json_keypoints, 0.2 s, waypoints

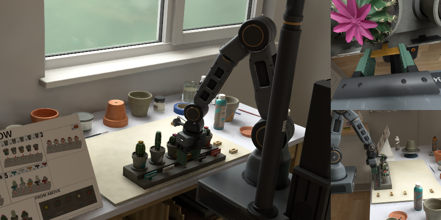R 327 97 72, 10 0 -100, 2 -100 0, 51. Base. Camera -789 1238 846, 69 -63 -35, -65 -75 7
{"arm": {"points": [315.6, 97.4, 191.0, 326.9, 132.5, 71.5, 328.0, 61.7, 71.8]}, "base": [0.0, 0.0, 0.000]}

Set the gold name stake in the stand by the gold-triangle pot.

{"arm": {"points": [317.0, 96.7, 188.0, 328.0, 127.4, 68.5, 328.6, 65.9, 68.6]}, "base": [-0.8, 0.0, -0.001]}
